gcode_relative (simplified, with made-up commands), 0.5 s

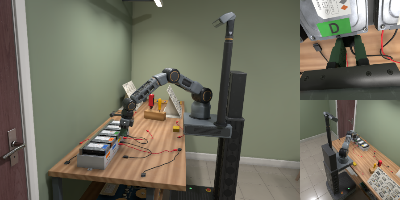R 552 339 100, 17 1 -99, 0 -100 -1, 20. Base. Camera 218 1671 598, 13 -97 -20, -99 -14 3

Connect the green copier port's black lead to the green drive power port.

G91 G1 X3.8 Y0.3 Z-0.5 A0.0 B0.0 C0.0 S0.0
